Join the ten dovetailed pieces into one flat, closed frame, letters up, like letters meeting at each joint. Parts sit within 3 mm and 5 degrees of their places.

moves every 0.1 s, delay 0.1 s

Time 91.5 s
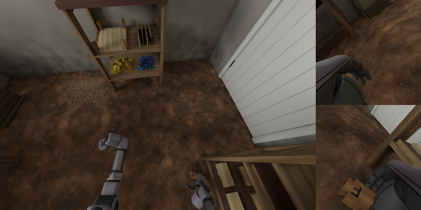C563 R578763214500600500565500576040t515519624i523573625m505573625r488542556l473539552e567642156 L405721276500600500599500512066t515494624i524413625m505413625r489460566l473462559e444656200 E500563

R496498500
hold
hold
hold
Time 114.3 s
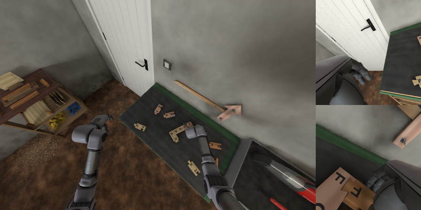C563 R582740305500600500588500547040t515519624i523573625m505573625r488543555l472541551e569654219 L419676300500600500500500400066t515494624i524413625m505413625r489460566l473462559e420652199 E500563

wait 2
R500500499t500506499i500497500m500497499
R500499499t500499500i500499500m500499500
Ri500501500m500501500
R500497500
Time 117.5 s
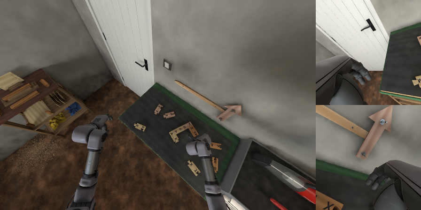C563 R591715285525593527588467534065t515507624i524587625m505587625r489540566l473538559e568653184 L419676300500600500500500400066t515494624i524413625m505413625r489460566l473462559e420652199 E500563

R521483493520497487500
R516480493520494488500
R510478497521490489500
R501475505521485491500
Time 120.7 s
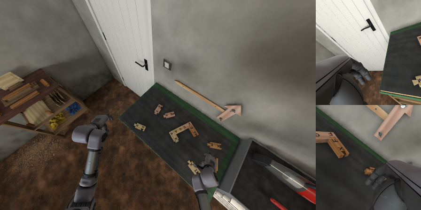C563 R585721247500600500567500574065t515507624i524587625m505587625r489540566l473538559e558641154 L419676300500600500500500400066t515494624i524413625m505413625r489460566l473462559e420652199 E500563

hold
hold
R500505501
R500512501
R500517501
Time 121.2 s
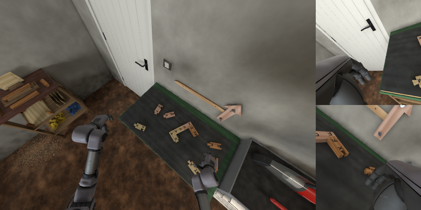C563 R585722247500600500567500574065t515507624i524587625m505587625r489540566l473538559e558642155 L419676300500600500500500400066t515494624i524413625m505413625r489460566l473462559e420652199 E500563

R500517500
R500514500
R500510500
R500505501
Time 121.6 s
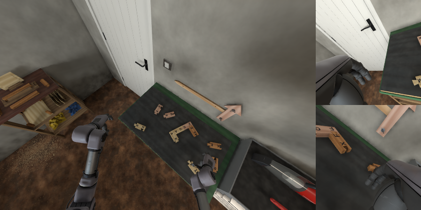C563 R585729247500600500567500574065t515507624i524587625m505587625r489540566l473538559e559643157 L419676300500600500500500400066t515494624i524413625m505413625r489460566l473462559e420652199 E500563

hold
R500500500
hold
B500501499
B501509489
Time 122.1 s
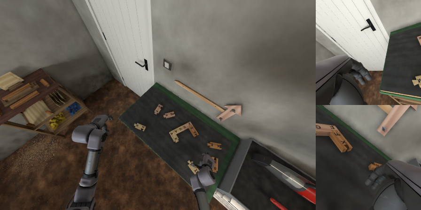C563 R585730247500600500567500574065t515507624i524587625m505587625r489540566l473538559e559643158 L419676300500600500500500400066t515494624i524413625m505413625r489460566l473462559e420652199 E500563

B502523471
B503538453
B504547442
B504546443
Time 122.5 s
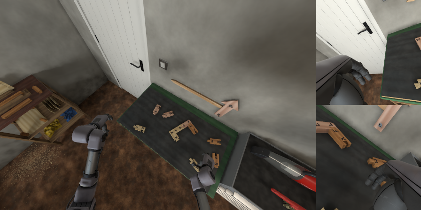C563 R585730247500600500567500574065t515507624i524587625m505587625r489540566l473538559e559643158 L419676300500600500500500400066t515494624i524413625m505413625r489460566l473462559e420652199 E500563

B503537454
B501522472
hold
hold
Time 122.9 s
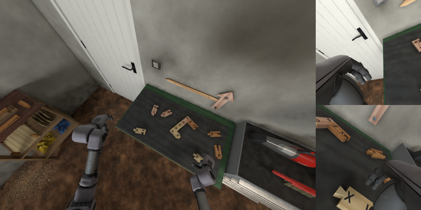C563 R585730247500600500567500574065t515507624i524587625m505587625r489540566l473538559e559643157 L419676300500600500500500400066t515494624i524413625m505413625r489460566l473462559e420652199 E500563

hold
hold
hold
hold
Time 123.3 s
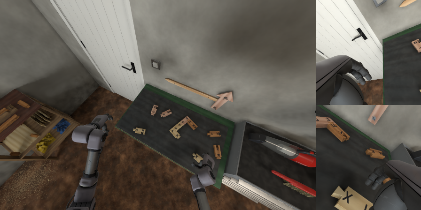C563 R585730247500600500567500574065t515507624i524587625m505587625r489540566l473538559e559643158 L419676300500600500500500400066t515494624i524413625m505413625r489460566l473462559e420652199 E500563

R500508500t500503500i500498500m500498500
R499515499t500506500i500495500m500495500
R499519499t500509500i499492500m500492500
R499519499t500510500i499490500m500490500
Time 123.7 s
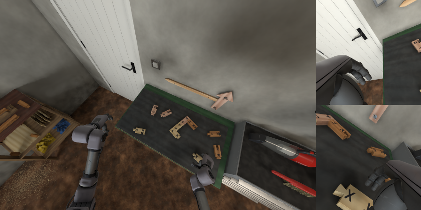C563 R585734247500600500567500574055t515512624i524582625m505582625r489540566l473538559e559645160 L419676300500600500500500400066t515494624i524413625m505413625r489460566l473462559e420652199 E500563

R500516500t500501500i500499500m500499500
R500511500t500505500i500498500m500498500r500500499l500500499
R500506500t500499500i500498500m500498500r500499500l500500501
Rt500503500i500495500m500495500r500500501l500500501
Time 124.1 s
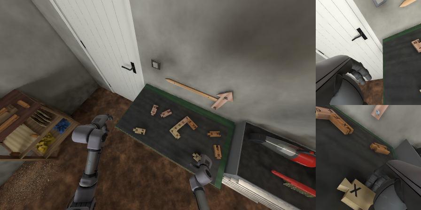C563 R585739247500600500567500574045t515517624i523577626m505577625r489540566l473538559e559646162 L419676300500600500500500400066t515494624i524413625m505413625r489460566l473462559e420652199 E500563

Rt500501500i500499500m500498500r500500501
Rt500505500i500498500m500499500r500501499l500500499
Rt500509499i500496499m500497499r500500497l500500497
Rt501512498i500495499m500495499
Ri500495499r500500497l500500497
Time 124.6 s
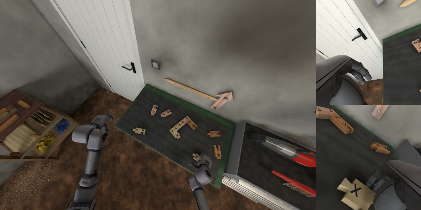C563 R585740247500600500567500574041t515519624i523575625m505575625r489540564l473538558e560646162 L419676300500600500500500400066t515494624i524413625m505413625r489460566l473462559e420652199 E500563

R500499500t501511498i499493499m500494498r500500497
R500496500r500500497l500500498
R500493500r500500497l500500498
R500487500m500494499r500500497l500500498
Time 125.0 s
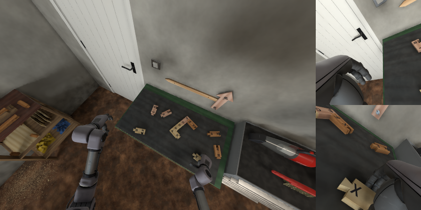C563 R585738247500600500567500574040t515520624i523574625m505574625r489540561l473538555e559646161 L419676300500600500500500400066t515494624i524413625m505413625r489460566l473462559e420652199 E500563

R500482500
R500482500i500494499r500501497l500501498
R500486500
R500492500
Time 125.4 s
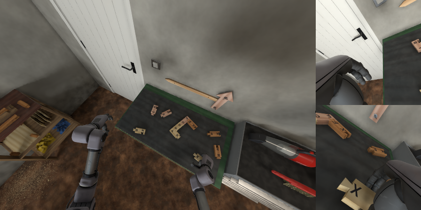C563 R585732247500600500567500574040t515520624i523574625m505574625r488541557l473538553e559644158 L419676300500600500500500400066t515494624i524413625m505413625r489460566l473462559e420652199 E500563

Rr500502499l500501499
hold
hold
R502498509
R504495519500501500500
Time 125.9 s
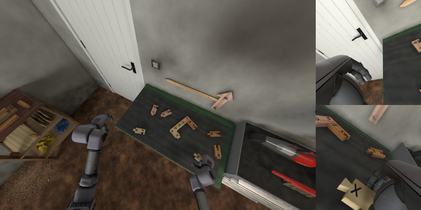C563 R585731247500600500567500574040t515520624i523574625m505574625r488543556l472540552e559644159 L419676300500600500500500400066t515494624i524413625m505413625r489460566l473462559e420652199 E500563

R506491533500503500500
R507489541500504500500
R509490550500504500500
R510493553500505500500
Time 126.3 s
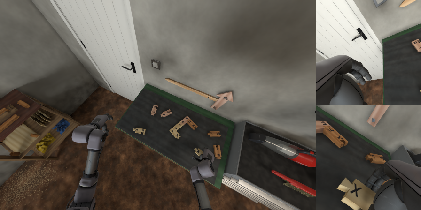C563 R588727261500600500570500571040t515520624i523574625m505574625r488543556l472540552e560650170 L419676300500600500500500400066t515494624i524413625m505413625r489460566l473462559e420652199 E500563

R510497556500505500500
R510501554500505500500
R510506553500504499500
R509510549500504499500
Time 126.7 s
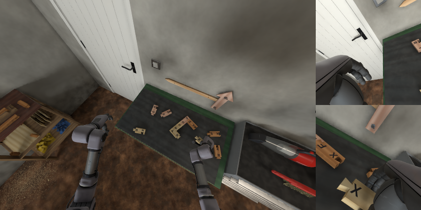C563 R592727283500600500575500566040t515520624i523574625m505574625r488543556l472540552e562655192 L419676300500600500500500400066t515494624i524413625m505413625r489460566l473462559e420652199 E500563

R507512542500504500500
R506511533
R505509522500502500500
R503506514
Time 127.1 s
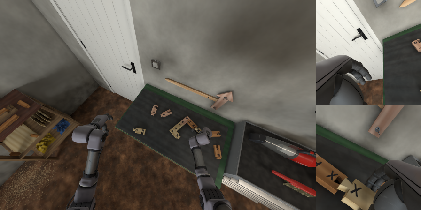C563 R595732299500600499578500563040t515520624i523574625m505574625r488543556l472540552e562656209 L419676300500600500500500400066t515494624i524413625m505413625r489460566l473462559e420652199 E500563

R501503507
hold
hold
hold
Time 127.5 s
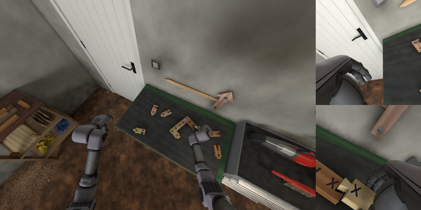C563 R596733302500600500578500562040t515520624i523574625m505574625r488543556l472540552e563655212 L419676300500600500500500400066t515494624i524413625m505413625r489460566l473462559e420652199 E500563

R499501500
R499502500
R499503500
R500503500
R500505500
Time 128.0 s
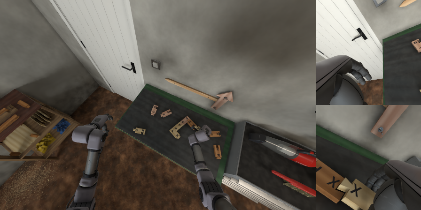C563 R595734302500600500578500562040t515520624i523574625m505574625r488543556l472540552e562655212 L419676300500600500500500400066t515494624i524413625m505413625r489460566l473462559e420652199 E500563

R500506500
R500508500
R500509500
R500510500
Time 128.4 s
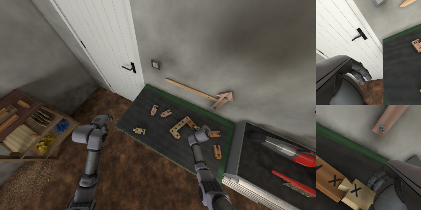C563 R595737302500600500578500562040t515520624i523574625m505574625r488543556l472540552e562655214 L419676300500600500500500400066t515494624i524413625m505413625r489460566l473462559e420652199 E500563

R500509500
R500506500
R500503500
hold
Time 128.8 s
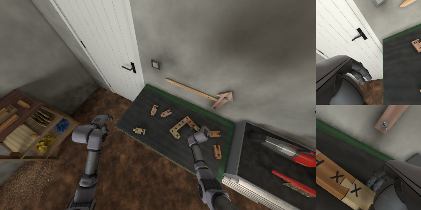C563 R595740302500600500578500562040t515520624i523574625m505574625r488543556l472540552e562655215 L419676300500600500500500400066t515494624i524413625m505413625r489460566l473462559e420652199 E500563

hold
Rt501509499i500496500m500496499l500501499
R500500500t500503500i500499500m500499500l500501500
Rt500499500i500501500m500501500l500499500
R500498500l500499501
R500491499t500499500i500501500m500501500
R501482499i500501500m500501500
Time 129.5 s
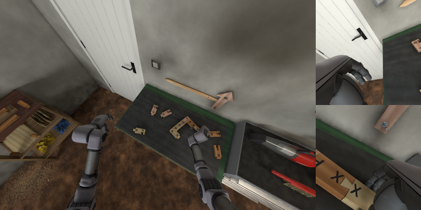C563 R595739302500600500578500562043t515518624i523575625m505576625r488543556l472539552e562655214 L419676300500600500500500400066t515494624i524413625m505413625r489460566l473462559e420652199 E500563

R507472499501495500500t500497500i500503500m500503500
R515469498500489500500t500494500i501506500m500506500r500499503l500499502
R528477496500480500500t500491500i501509500m500509500r500499505l500499504
R537488496500473500500t500492500i501508500m500508500r500499505l500499505
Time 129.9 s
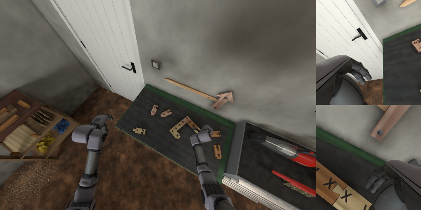C563 R599728301500600500571500570052t515514624i523580625m505580625r488542558l473539553e569655207 L419676300500600500500500400066t515494624i524413625m505413625r489460566l473462559e420652199 E500563

R543496494500470500500r500499505l500499505
R542500494500470500500r500499505
R541503495500470500500r500499504
R539506494500472500500l500500501
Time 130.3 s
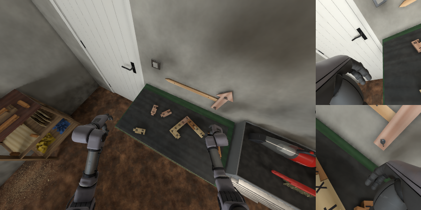C563 R616727299500600500537500593064t515507624i524586625m505587625r489541564l473538559e588650203 L419676300500600500500500400066t515494624i524413625m505413625r489460566l473462559e420652199 E500563

R533508495500476500500
R526509496500480500500
R519508498500486501500
R512505499500491501500
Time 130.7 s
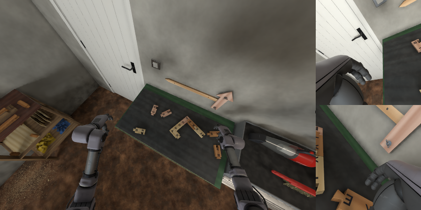C563 R629730297501600500505500600065t515507624i524586625m505587625r489540566l473538559e599645208 L419676300500600500500500400066t515494624i524413625m505413625r489460566l473462559e420652199 E500563

R506503499500495500500
hold
hold
hold
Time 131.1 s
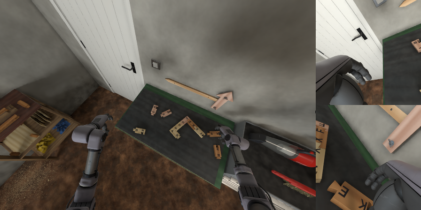C563 R631731297500600500499500600065t515507624i524586625m505587625r489540566l473538559e601644209 L419676300500600500500500400066t515494624i524413625m505413625r489460566l473462559e420652199 E500563

R499506501t500502500i500498500m500498500
R498513501t500505500i500495500m500495500
R498516501t500508500i499492500m500492500
R500516500t500510500i499490500m500490500
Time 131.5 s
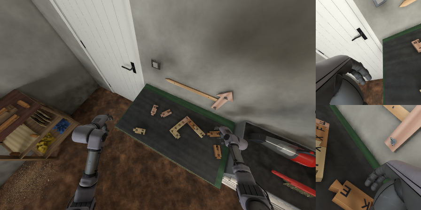C563 R631735297500600500499500600055t515511624i524582625m505582625r489540566l473538559e599645213 L419676300500600500500500400066t515494624i524413625m505413625r489460566l473462559e420652199 E500563

R501513500t501500500i500499500m500499500
R500509500t501505500i500498500m500498500r500500499l500500499
Rt501500500i500498500m500498500r500500501l500500501
R500502500t500504500i500495500m500495500l500500501
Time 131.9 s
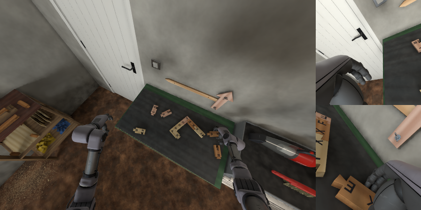C563 R631739297500600500499500600045t515517625i523577625m505577625r489540565l473538559e597645217 L419676300500600500500500400066t515494624i524413625m505413625r489460566l473462559e420652199 E500563

Rt500501500i500499500m500499500r500500501
R500500500t500505499i500498499m500498499r500500499l500500499
Rt500509499i500497500m500497499r500500497l500500497
Rt500512498i500495499m500495499
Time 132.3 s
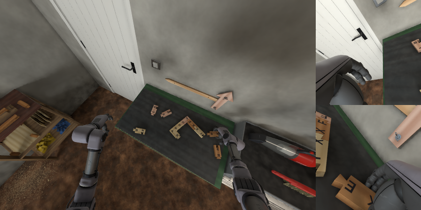C563 R631740297500600500499500600041t515519624i523575625m505575625r489540565l473538559e597645217 L419676300500600500500500400066t515494624i524413625m505413625r489460566l473462559e420652199 E500563

Ri500495499r500500497l500500497
R500499500t501511498i499493499m500494499r500500497
R500496500r500500497l500500498
R500493500r500500497l500500498
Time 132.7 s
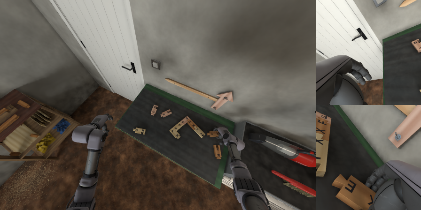C563 R631739297500600500499500600040t515520624i523574625m505574625r489540561l473538556e598645216 L419676300500600500500500400066t515494624i524413625m505413625r489460566l473462559e420652199 E500563

R500487500r500501497l500500498
R500482500
R500482500r500501497l500501498
R500486500
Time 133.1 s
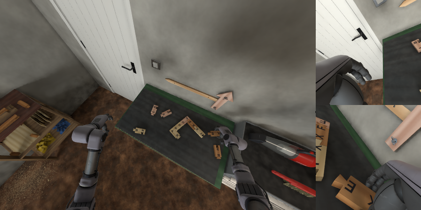C563 R631733297500600500499500600040t515520624i523574625m505574625r488542558l473538553e600644211 L419676300500600500500500400066t515494624i524413625m505413625r489460566l473462559e420652199 E500563

R500492500
Rr500501499l500501499
hold
hold
R494499499500495500500t502511498l500501499
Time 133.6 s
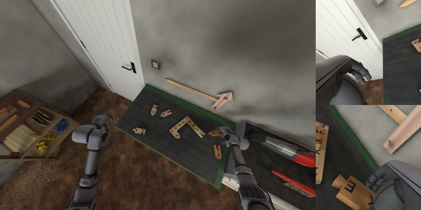C563 R631731297500600500499500600040t515520624i523574625m505574625r488543556l472539552e601644209 L419676300500600500500500400066t515494624i524413625m505413625r489460566l473462559e420652199 E500563

R487497498500489500500
R478494496500482501500
R471492495500476501500
R465491494500472500500
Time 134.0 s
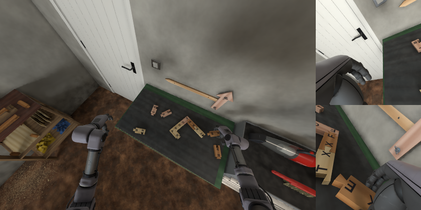C563 R624729296500600500481500598040t516519624i523574625m505574625r488543556l472540551e602644207 L419676300500600500500500400066t515494624i524413625m505413625r489460566l473462559e420652199 E500563

R462491494500469500500
R462493493500469501500
R462494494500469501500
R461495494500468501500
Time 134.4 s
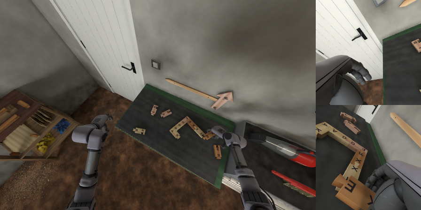C563 R609726294501600500442500582040t516519624i523574625m505574625r488543556l472540551e601644206 L419676300500600500500500400066t515494624i524413625m505413625r489460566l473462559e420652199 E500563

R461497494499468501500
R461498494499469500500
R461499494500469500500
R461500493500469501500
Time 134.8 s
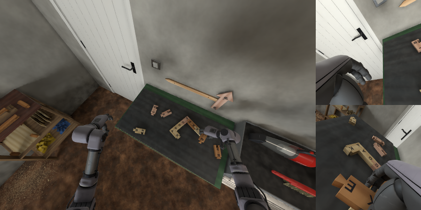C563 R593725291501600500413501549040t516519624i523574625m505574625r488543556l472540551e594647210 L419676300500600500500500400066t515494624i524413625m505413625r489460566l473462559e420652199 E500563

R462501494499469501500
R461503494499468500500
R460505494499468500500
R461507493499469500500t500511498
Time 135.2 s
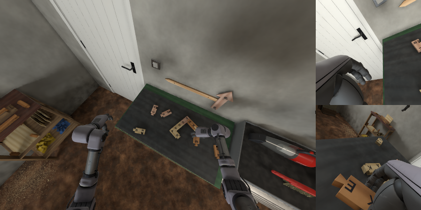C563 R577726288500600501400500506040t516519624i523574625m505574625r488543556l472540551e582651218 L419676300500600500500500400066t515494624i524413625m505413625r489460566l473462559e420652199 E500563

R462508494499469500500
R462509494500470500500
R463510495500471500500
R469510495499475500500
